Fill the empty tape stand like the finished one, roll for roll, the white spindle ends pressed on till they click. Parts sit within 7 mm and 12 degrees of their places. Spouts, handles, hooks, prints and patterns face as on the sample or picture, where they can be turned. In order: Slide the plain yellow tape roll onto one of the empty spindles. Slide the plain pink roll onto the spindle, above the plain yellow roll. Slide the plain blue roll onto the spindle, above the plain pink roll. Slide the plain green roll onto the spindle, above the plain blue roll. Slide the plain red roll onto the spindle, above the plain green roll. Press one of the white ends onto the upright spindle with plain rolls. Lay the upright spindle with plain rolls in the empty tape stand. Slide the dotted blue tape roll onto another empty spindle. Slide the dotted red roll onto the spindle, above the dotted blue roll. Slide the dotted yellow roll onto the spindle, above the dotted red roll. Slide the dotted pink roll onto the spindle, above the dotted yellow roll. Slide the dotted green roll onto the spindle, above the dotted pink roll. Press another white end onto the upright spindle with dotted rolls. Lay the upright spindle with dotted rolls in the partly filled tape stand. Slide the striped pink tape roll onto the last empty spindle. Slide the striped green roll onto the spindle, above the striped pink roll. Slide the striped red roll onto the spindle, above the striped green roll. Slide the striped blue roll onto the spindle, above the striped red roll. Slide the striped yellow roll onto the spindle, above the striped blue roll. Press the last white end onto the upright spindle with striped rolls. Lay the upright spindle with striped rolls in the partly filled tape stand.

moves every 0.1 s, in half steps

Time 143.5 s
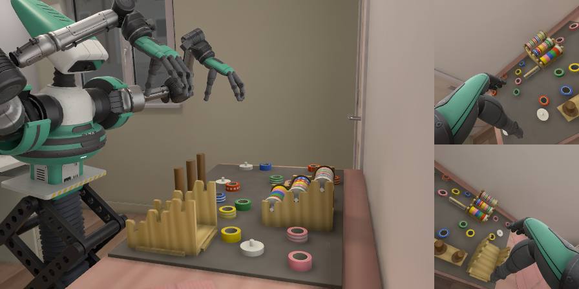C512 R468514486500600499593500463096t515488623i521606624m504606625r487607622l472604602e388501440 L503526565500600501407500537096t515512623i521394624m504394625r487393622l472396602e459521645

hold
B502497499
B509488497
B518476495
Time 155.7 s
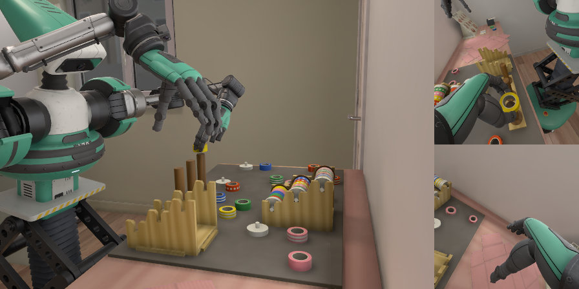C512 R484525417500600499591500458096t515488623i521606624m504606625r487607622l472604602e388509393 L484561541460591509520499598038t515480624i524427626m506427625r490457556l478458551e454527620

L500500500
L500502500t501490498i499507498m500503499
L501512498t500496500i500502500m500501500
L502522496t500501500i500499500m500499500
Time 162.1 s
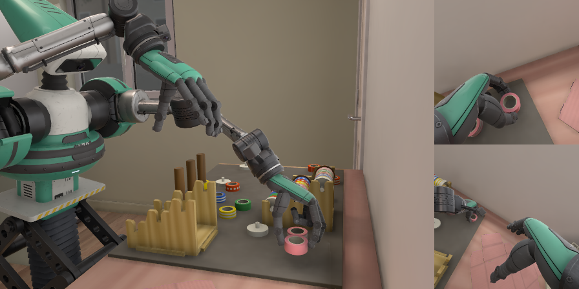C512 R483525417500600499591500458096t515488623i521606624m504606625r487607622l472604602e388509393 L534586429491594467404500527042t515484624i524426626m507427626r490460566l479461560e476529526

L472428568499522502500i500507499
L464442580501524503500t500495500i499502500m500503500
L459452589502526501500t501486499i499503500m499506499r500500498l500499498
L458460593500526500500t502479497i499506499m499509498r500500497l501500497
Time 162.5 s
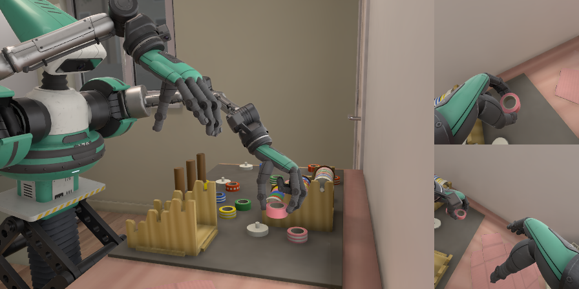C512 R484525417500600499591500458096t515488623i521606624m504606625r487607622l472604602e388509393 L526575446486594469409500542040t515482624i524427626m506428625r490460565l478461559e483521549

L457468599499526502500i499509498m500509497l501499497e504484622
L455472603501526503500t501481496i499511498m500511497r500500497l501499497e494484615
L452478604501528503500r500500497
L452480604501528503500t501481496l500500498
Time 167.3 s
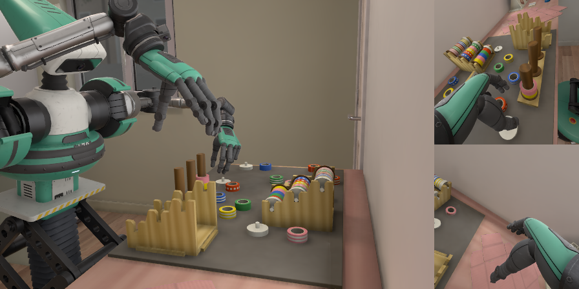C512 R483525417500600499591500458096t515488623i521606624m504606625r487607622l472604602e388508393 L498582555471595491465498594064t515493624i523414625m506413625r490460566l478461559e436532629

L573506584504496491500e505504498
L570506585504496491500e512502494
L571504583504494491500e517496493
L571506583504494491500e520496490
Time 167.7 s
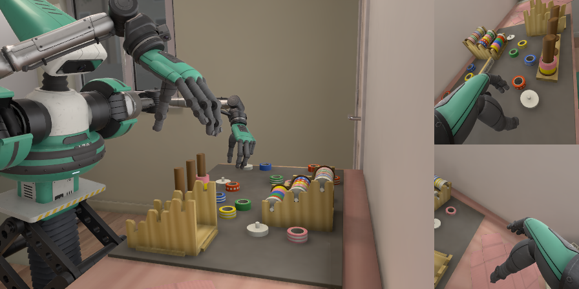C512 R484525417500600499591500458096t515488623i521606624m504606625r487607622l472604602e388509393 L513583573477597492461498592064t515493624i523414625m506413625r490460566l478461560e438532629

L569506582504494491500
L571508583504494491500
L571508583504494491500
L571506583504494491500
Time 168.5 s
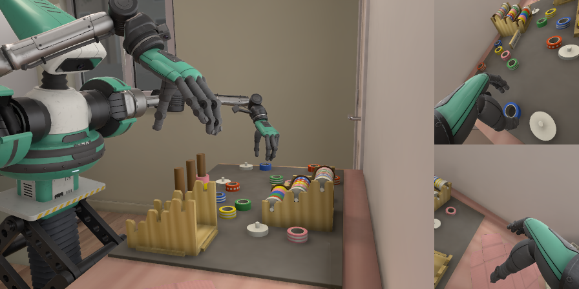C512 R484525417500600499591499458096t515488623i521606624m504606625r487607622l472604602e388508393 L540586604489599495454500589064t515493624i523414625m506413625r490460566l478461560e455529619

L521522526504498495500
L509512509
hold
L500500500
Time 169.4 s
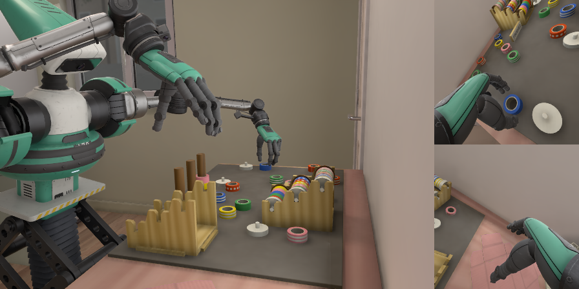C512 R483525417500600499591500458096t515488623i521606624m504606625r487607622l472604602e388508393 L543593608490599496453499588056t515489624i523418625m506417625r490460566l478461560e459531616

L500526500t500496500i500505500m500505500
L500512500t500496500i500505500m500505500
Lt500496500i500505500m500505500
L498500499t500496500i500504500m500505500
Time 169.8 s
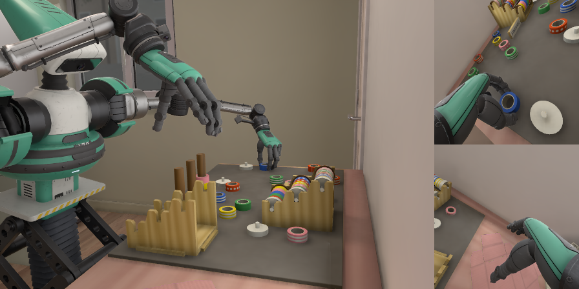C512 R483525417500600499591500458096t515488623i521606624m504606625r487607622l472604602e388508393 L543597607490599496453499588046t515484624i523424625m506423625r490460566l478461560e460532615

L498496499t500496500i500504500m500505500
L497476496500502500500t500496500i500501500m500505500
L490454489500504500500t500501500i500499500m500505500
L472442471500508500500t500497500i500501500m500501500
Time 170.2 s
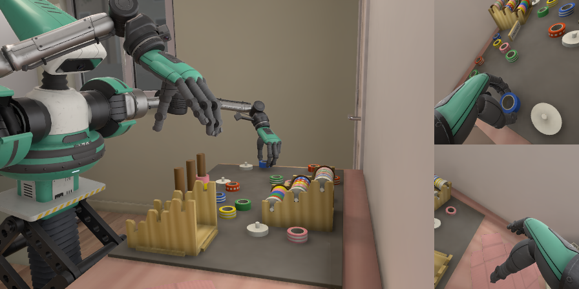C512 R484525417500600499591500458096t515488623i521606624m504606625r487607622l472604602e388508393 L542593606490599496454499589042t515483624i524426625m506427625r490460566l478461560e458531616

L455440451500514500500t501489499i500505500m500503499r500500498l500500499
L441446434500516500500t501481497i499508499m500506498r500500497l501500497
L434456426500516500500t501481496i499509498m500508497
L431462422500516500500t501481496i499512498m500511497r500500497l501499497
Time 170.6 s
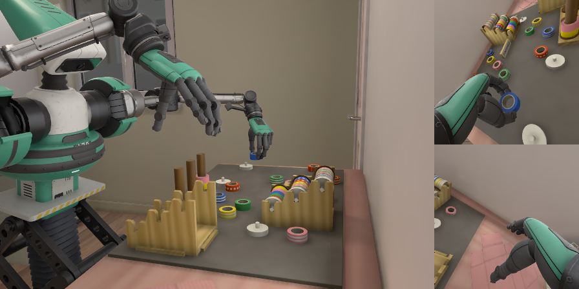C512 R483525417500600499591500458096t515488623i521606624m504606625r487607622l472604602e388508393 L531582594491600498464499593038t515480624i523427625m506428625r490460563l479461557e447530624

L431464422499518502500r500500497
L430464420499518502500l500500498e464510514
L430466420497516501500t502481496r500500497l500500498e470510512
L428466419497516501500e476510508
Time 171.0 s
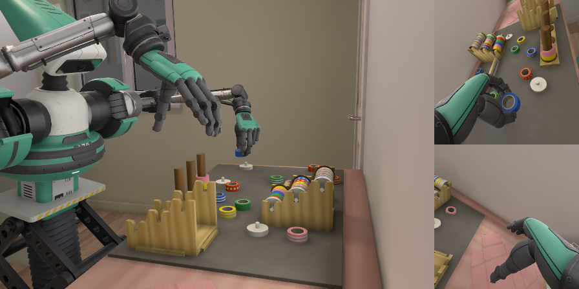C512 R483525417500600499591500458096t515488623i521606624m504606625r487607622l472604602e388509393 L518575580491600499474498596037t515480624i524428626m507428625r490460560l479460555e439532628

L430462420499518502500r500499497l500499498e482504505
L429464421499518502500e490502502
L429464421499516502500e496500500
L429466421498516504500r499499499l500499498e501498498
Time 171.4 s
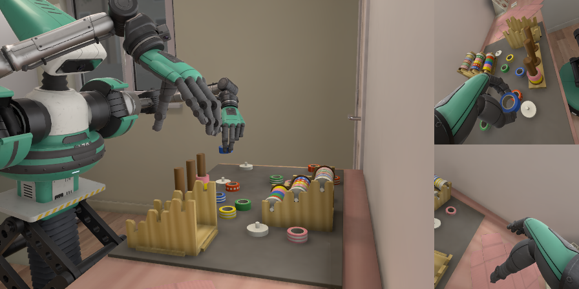C512 R483525417500600499591500458096t515488623i521606624m504606625r487607622l472604602e388508393 L502567562491600500487498599037t515480625i524428626m507429625r490459557l478459552e436532629

L430466420499518502500e511498496
L432466421499518502500
L434470426499516502500t502486497i499507498m499507498r500499499
L450486443499512502500t502484497i499508498m499508498
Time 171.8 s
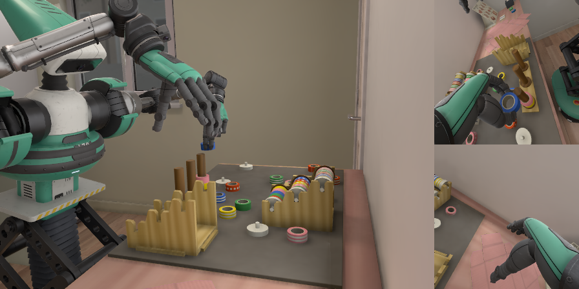C512 R483525417500600499591500458096t515488623i521606624m504606625r487607622l472604602e388508393 L488560546490599502499498600038t515481625i524428626m506429625r490458556l478458551e439531628

L466504464499510502500t502482496i499509498r500499499
L484508483t502481496i499510498m500509497
L495504496
hold
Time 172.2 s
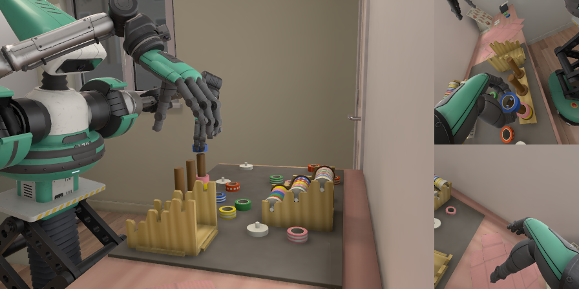C512 R483525417500600499591500458096t515488623i521606624m504606625r487607622l472604602e388508393 L483561541489599502503498600037t515481624i524428625m506429625r490457556l478458551e441531627

hold
L500510500t501486497i499507498m500506498
L501524498t500495499i500503499m500502499
L501538498t500501500i500499500m500499500
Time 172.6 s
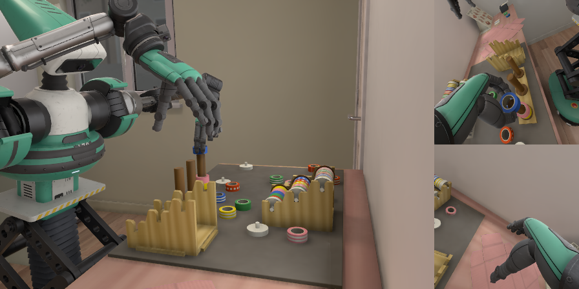C512 R483525417500600499591500458096t515488623i521606624m504606625r487607622l472604602e388508393 L483563541489599502503499600038t515481624i524427625m506429625r490457556l478458551e440531628

L500548500t500501500i500499500m500499500
L500562500
L500568500
L500558500
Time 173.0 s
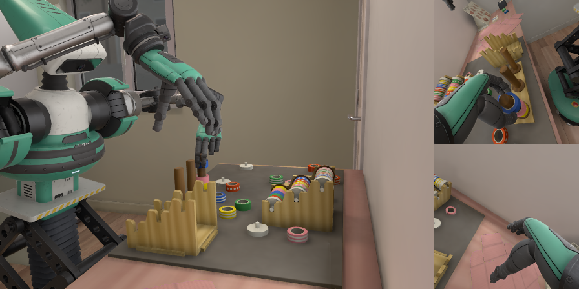C512 R483525417500600499591500458096t515488623i521606624m504606625r487607622l472604602e388508393 L483576541489599502504498600042t515483624i524426625m506427625r490457556l478458551e439531628

L500540500
L500520500t500498500
hold
hold
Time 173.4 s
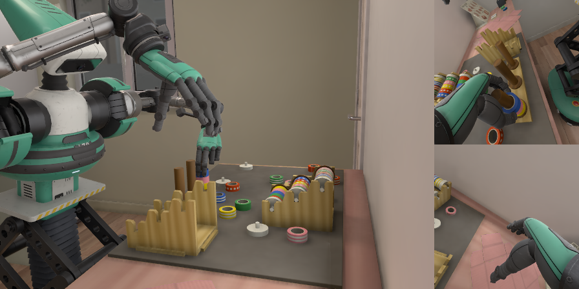C512 R483525417500600499591500458096t515488623i521606624m504606625r487607622l472604602e388508393 L483581541489599502504499600042t515483625i524426625m506427625r490457556l478458551e439531628

Li500500501
Lt501498500
hold
Lt501504500i500495500m500493500r500501502l500501501
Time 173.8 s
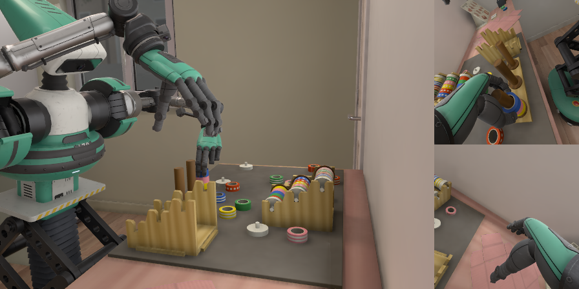C512 R483525417500600499591500458096t515488623i521606624m504606625r487607622l472604602e388508393 L483581541489599502503499600042t516483625i524425626m506427625r490457556l478458551e439531628

L500498500t500511499i499488499m500485499r500501504l500502504
L500494500t500512499l501503504
L500490500t499507500m500493500r500501506l501501505
L504480500t499502500r500500504
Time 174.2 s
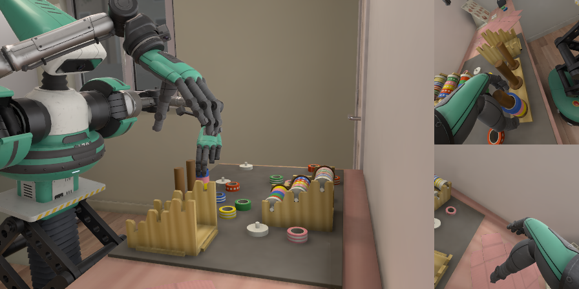C512 R483525417500600499591500458096t515488623i521606624m504606625r487607622l472604602e388508393 L483580541489599502503499600066t515494624i523413625m506413625r490459562l479461556e439531628

L516468499500498500500m500501500r500500503l500500503
L535468483500496500500t500499500m500501500r500500502
L553484454500492500500r500500502l500500502
L563506433500490500500
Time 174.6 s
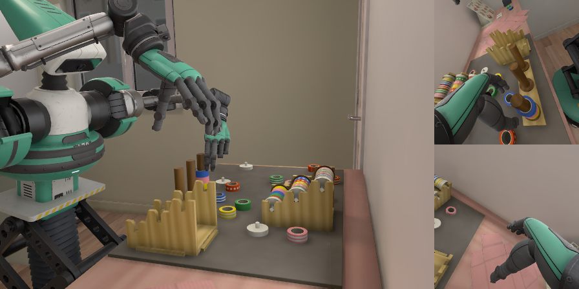C512 R483525417500600499591500458096t515488623i521606624m504606625r487607622l472604602e388508393 L490575537489599501500499600065t515493624i523413625m506414625r490459564l478461558e446530625

L564522422500490500500r500501501e582482450
L563530419498488499500r500501501e576480443
L561532420499488497500
L558534421499490497500
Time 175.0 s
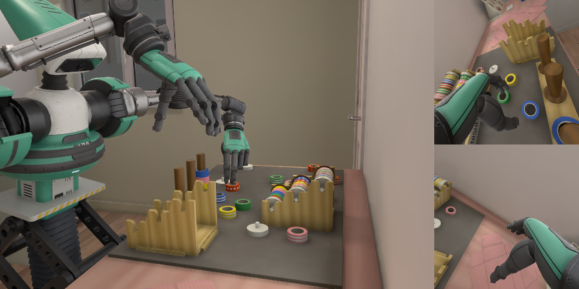C512 R483525417500600499591500458096t515488623i521606624m504606625r487607622l472604602e388508393 L504581519489599501492498600065t515493624i523413625m506414625r490460566l478461559e462526613

L558534421499490497500
L549534435499490497500
L531536459499492497500
L515528483
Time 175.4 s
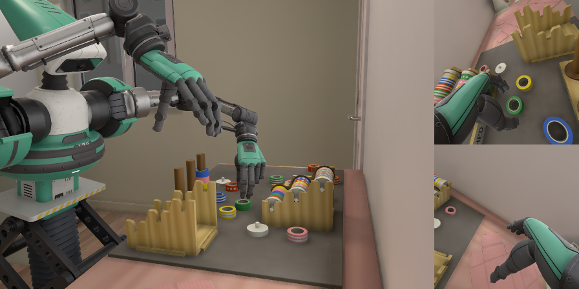C512 R484525417500600499591500458096t515488623i521606624m504606625r487607622l472604602e388508393 L513588507489599500486499599065t515493624i523413625m506414625r490460566l478461559e472526602

L504514495
hold
hold
hold
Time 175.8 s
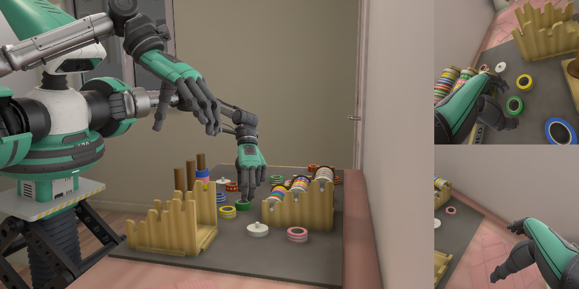C512 R483525417500600499591500458096t515488623i521606624m504606625r487607622l472604602e388508393 L513589507490600499486499599065t515493624i523413625m506414625r490460566l478461559e472527601

L499522502t500494500i500506500m500505500
L497540501
L497542501i500506500m500505500
L500526500t500496500i500505500m500505500
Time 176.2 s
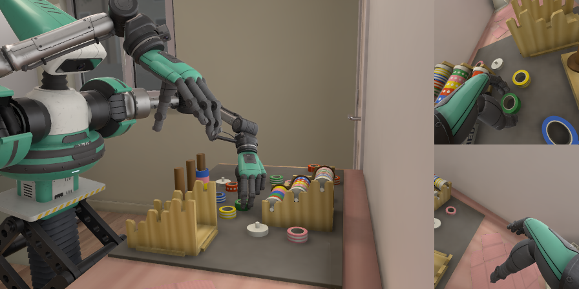C512 R484525417500600499591500458096t515488623i521606624m504606625r487607622l472604602e388508393 L513596507490599499486499599053t515487624i523420625m506419625r490460566l478461559e473529600

L500512500t500496500i500505500m500505500
Lt500496500i500505500m500505500
Lt500496500i500504500m500505500
L500496500t500496500i500504500m500505500
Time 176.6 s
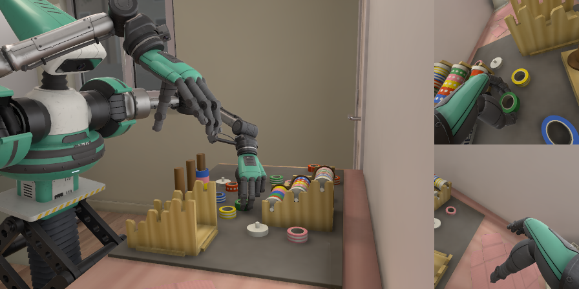C512 R483525417500600499591500458096t515488623i521606624m504606625r487607622l472604602e388508393 L513597507490600499486499599043t515483624i523425625m506425625r490460566l478461559e473530600

L500474500500498500500t500496500i500504500m500505500e499486502
L499446502500494500500t500499500i501500500m501500500e494476508
L492422507500492500500t500492499i500502500m500502499r500500499e487476518
L485408517500490500500t501485497i499505499m500506498r500500497l501500497e477474529
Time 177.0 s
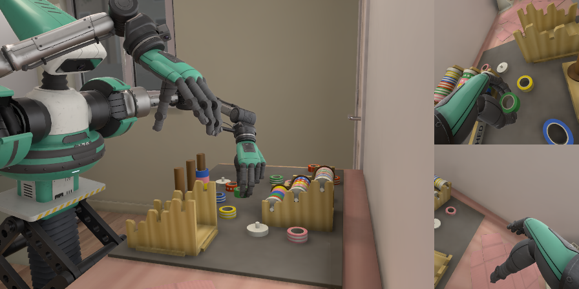C512 R484525417500600499591500458096t515488623i521606624m504606625r487607622l472604602e388508393 L512585508490600499482499598040t515482624i524426625m506426625r490460565l478461559e471526602

L475408530500488500500t502481496i499509498m499509497
L465410541500486500500r500500497
L451428556501484503500t501482496i499510498m500511497r500500497l501499498
L442438565501482503500l501499498
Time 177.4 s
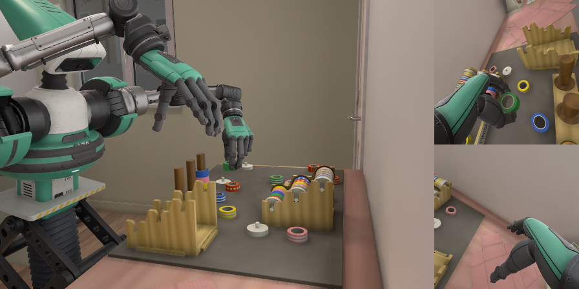C512 R483525417500600499591500458096t515488623i521606624m504606625r487607622l472604602e388508393 L504568517491600498471499596038t515480624i524427625m506427625r490460561l479460555e462523612

L435452575500482500500m500510498r500500497l500500498
L427462583500482500500l500500498
L425470586501482503500r500499497l500500498
L430474582501482503500e401546545
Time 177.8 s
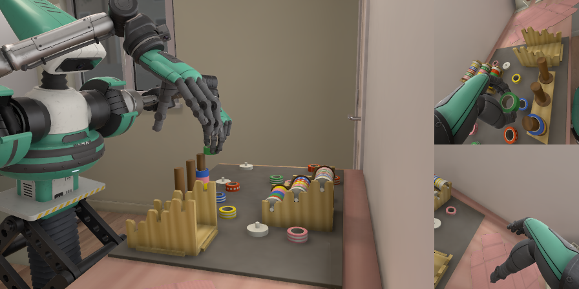C512 R483525417500600499591500458096t515488623i521606624m504606625r487607622l472604602e388508393 L492561532492600496460500592038t515480624i524427625m506427625r490460559l479460553e444529626

L445492563501486503500r500499498l500499498e418544532
L463508540501490503500e443534517
L482510518
Lr499499499l500499499
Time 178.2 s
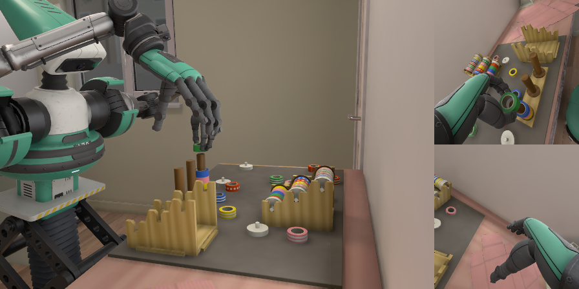C512 R483525417500600499591500458096t515488623i521606624m504606625r487607622l472604602e388508393 L483561541491600496453500588038t515480624i524427625m506427625r490459557l478459551e431536631

hold
hold
L500510500t501486498i499507499m500507498r500499500
L500520500t500495500i500502500m500503500r501500500
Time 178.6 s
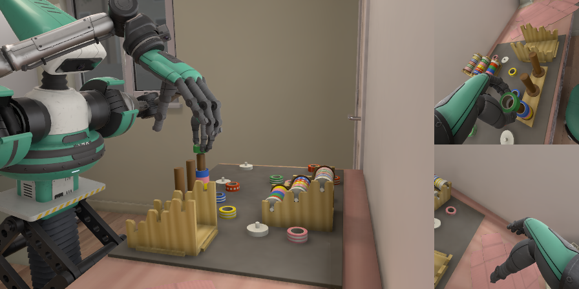C512 R483525417500600499591500458096t515488623i521606624m504606625r487607622l472604602e388508393 L483562541491599496453499588038t515481624i524427625m506427625r490458556l478458551e431536631

L500528500t500500499i500499500m500499500
L500534500t500499500i500500499m500500499r500501500
L499544502i500501500m500501500
L500550500
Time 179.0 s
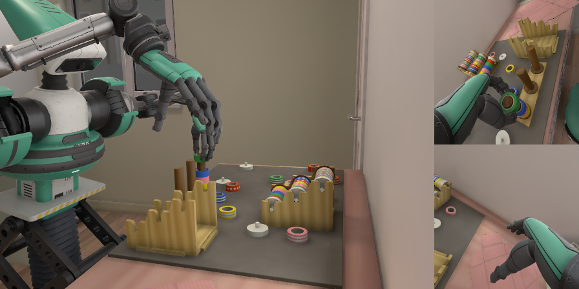C512 R483525417500600499591500458096t515488623i521606624m504606625r487607622l472604602e388508393 L483569541490599496453499588041t515482624i524426625m506426625r490459556l478458551e429537631

L500544500t500496500i500500501m500502500r500501510l501503509
L500532500t501491499i499502500m500504499r500501507l501503507
L500516500t501492499r500499502l500501503
Lt500495499i500502499m500503499r500499498l500499498
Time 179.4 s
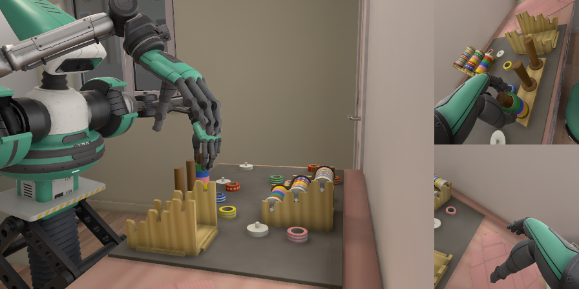C512 R483525417500600499591500458096t515488623i521606624m504606625r487607622l472604602e388508393 L484576541491599496453499588040t515481624i523426626m506426626r490459562l478461556e427536632

Lt500497499i500501499m500502499r500499498
Lt500498500
Li500501500
Lt500497500
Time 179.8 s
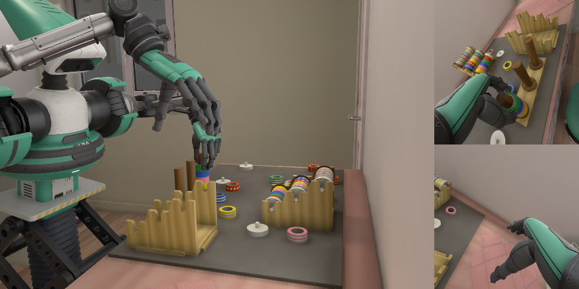C512 R483525417500600499591500458096t515488623i521606624m504606625r487607622l472604602e388508393 L483576541491599496453499588041t515482625i524426625m506426625r490458561l479460555e427536632

L500498500t500498500m500501500
L500496500t500500499i500499500m500499500
L500492500t500501500i500498500m500498500
L502488501500498500500t500502500i500497500m500498500
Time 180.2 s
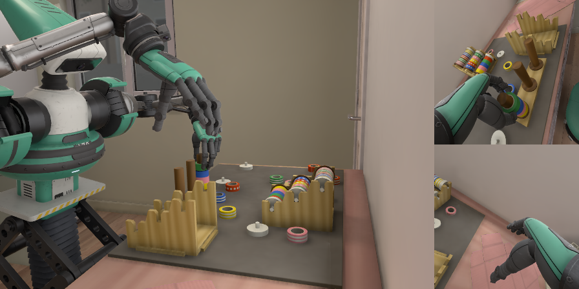C512 R483525417500600499591500458096t515488623i521606624m504606625r487607622l472604602e388508393 L484575541491599496453499588043t515483624i524425625m506425625r490458561l479460555e427536632

L519484511498490499500t500503500i500497500m500497500
L540482524497482501500t500506500i500494500m500493500r500500501l500500501
L565490536496472500500t500508500i500491500m500490500r500501503l500500502e504504497
L583502544495464502500r500502503l500501503e504504500
